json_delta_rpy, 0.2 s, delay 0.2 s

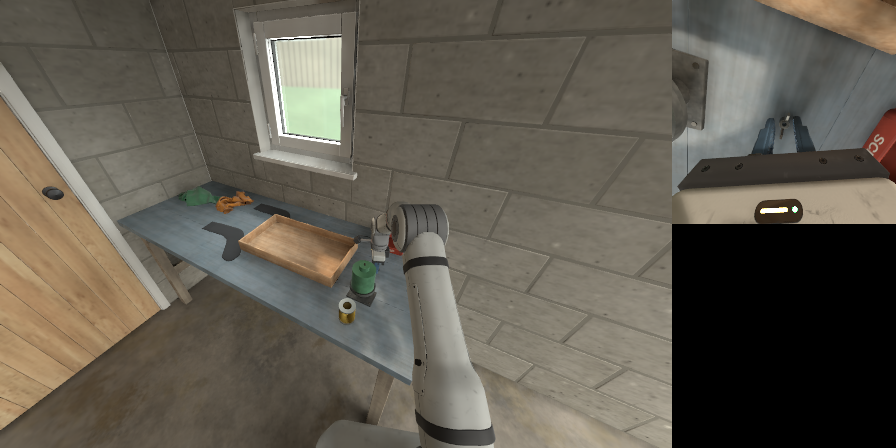R 708 88 17, 1 0 -100, 100 5 1, 25. Base. Camera 12 162 727, 81 11 -58, 14 -99 0

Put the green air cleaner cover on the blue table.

{"arm": {"grip": 0.35}}
